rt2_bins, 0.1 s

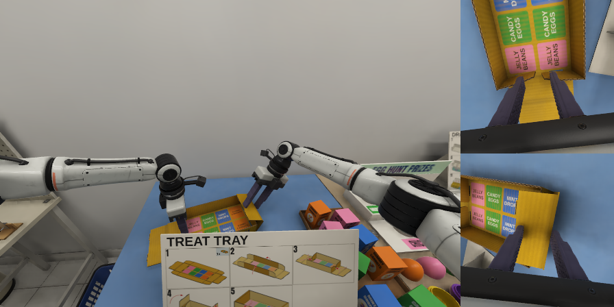R 566 -87 874, -13 44 -89, 29 -84 -46, 48. L 483 166 869, 1 0 -100, -94 -33 -1, 44. Base. Camera 155 -2 1379, 84 0 -54, 0 -100 0

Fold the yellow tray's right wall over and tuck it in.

0 127 130 125 116 123 128 170 128 129 128 128 128 128 163 128 128 128
